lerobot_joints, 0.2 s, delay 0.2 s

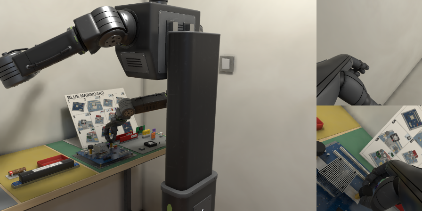R joints 17 29 -64 99 -6 -63 69, 423 -83 874, 0 1 -100, 100 3 0, 17, tips 10 25 104, 20 53 105, 6 55 105, -8 36 47, -18 35 43. L joints 53 45 -63 90 17 28 134, 582 74 1306, -12 -98 17, -96 7 -27, 81, tips 13 10 103, 18 -89 104, 3 -89 105, -11 -90 102, -24 -88 86. Torso joints 924. Base. Camera -622 763 1330, 64 -74 -21, -75 -66 2
{"right_j1.pos": 17.4, "right_j2.pos": 29.1, "right_j3.pos": -63.7, "right_j4.pos": 98.9, "right_j5.pos": -6.0, "right_j6.pos": -63.4, "right_j7.pos": 68.6, "right_grip.pos": 21, "right_thumb_x.pos": 10.5, "right_thumb_y.pos": 24.9, "right_thumb_z.pos": 104.0, "right_index_x.pos": 20.5, "right_index_y.pos": 52.8, "right_index_z.pos": 104.6, "right_middle_x.pos": 5.9, "right_middle_y.pos": 55.4, "right_middle_z.pos": 104.9, "right_ring_x.pos": -8.5, "right_ring_y.pos": 36.3, "right_ring_z.pos": 46.8, "right_little_x.pos": -18.2, "right_little_y.pos": 35.0, "right_little_z.pos": 42.6, "left_j1.pos": 53.3, "left_j2.pos": 45.0, "left_j3.pos": -62.6, "left_j4.pos": 89.5, "left_j5.pos": 17.2, "left_j6.pos": 27.8, "left_j7.pos": 134.0, "left_grip.pos": 100, "left_thumb_x.pos": 12.7, "left_thumb_y.pos": 10.3, "left_thumb_z.pos": 103.3, "left_index_x.pos": 17.7, "left_index_y.pos": -89.0, "left_index_z.pos": 104.3, "left_middle_x.pos": 3.3, "left_middle_y.pos": -89.5, "left_middle_z.pos": 105.3, "left_ring_x.pos": -10.6, "left_ring_y.pos": -90.1, "left_ring_z.pos": 102.1, "left_little_x.pos": -23.6, "left_little_y.pos": -87.9, "left_little_z.pos": 85.7, "t1.pos": 924.0, "forward.pos": 0.0, "left.pos": 0.0, "turn_left.pos": 0.0}

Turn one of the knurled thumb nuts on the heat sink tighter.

{"right_j1.pos": 18.8, "right_j2.pos": 31.2, "right_j3.pos": -65.0, "right_j4.pos": 99.3, "right_j5.pos": -3.0, "right_j6.pos": -59.3, "right_j7.pos": 64.0, "right_grip.pos": 24, "right_thumb_x.pos": 9.9, "right_thumb_y.pos": 22.7, "right_thumb_z.pos": 104.4, "right_index_x.pos": 20.5, "right_index_y.pos": 54.0, "right_index_z.pos": 104.7, "right_middle_x.pos": 5.4, "right_middle_y.pos": 57.4, "right_middle_z.pos": 105.2, "right_ring_x.pos": -8.9, "right_ring_y.pos": 35.8, "right_ring_z.pos": 47.2, "right_little_x.pos": -17.7, "right_little_y.pos": 34.3, "right_little_z.pos": 42.8, "left_j1.pos": 53.3, "left_j2.pos": 45.0, "left_j3.pos": -62.6, "left_j4.pos": 89.5, "left_j5.pos": 17.2, "left_j6.pos": 27.7, "left_j7.pos": 134.0, "left_grip.pos": 100, "left_thumb_x.pos": 12.6, "left_thumb_y.pos": 10.3, "left_thumb_z.pos": 103.3, "left_index_x.pos": 17.8, "left_index_y.pos": -89.0, "left_index_z.pos": 104.3, "left_middle_x.pos": 3.3, "left_middle_y.pos": -89.5, "left_middle_z.pos": 105.3, "left_ring_x.pos": -10.6, "left_ring_y.pos": -90.1, "left_ring_z.pos": 102.1, "left_little_x.pos": -23.6, "left_little_y.pos": -87.9, "left_little_z.pos": 85.7, "t1.pos": 924.0, "forward.pos": 0.0, "left.pos": 0.0, "turn_left.pos": 0.0}
